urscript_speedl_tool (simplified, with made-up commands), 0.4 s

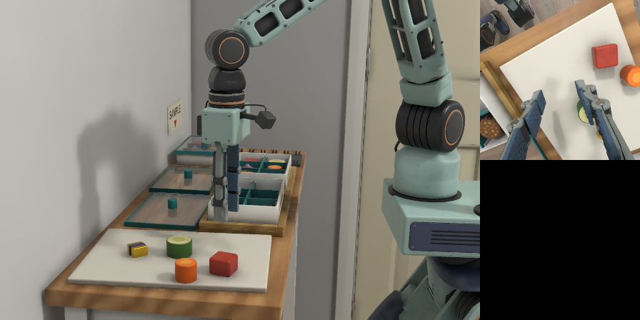R -20 357 1107, 1 100 1, -31 1 -95, 50. Base. Camera 459, 0 24 97, 100 -1 0

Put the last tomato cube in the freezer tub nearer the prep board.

speedl(in_tool([0.063, 0.190, 0.024, -0.02, 0.01, 0.21]), a=5)
rq_move(162)
set_base([0.000, 0.000, 0.000])
